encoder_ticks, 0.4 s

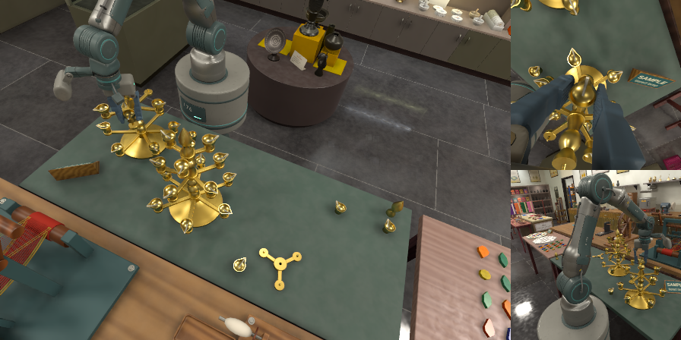R joints -6 17 109 -1 53 140, 516 43 221, 1 -2 -100, 73 -69 2, 36. Torso joints 158. Base. Camera 874 710 878, -53 -26 -81, -54 84 9
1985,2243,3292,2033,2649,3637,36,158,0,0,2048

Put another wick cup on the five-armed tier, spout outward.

1972,2238,3302,2000,2636,3693,33,158,0,0,2048
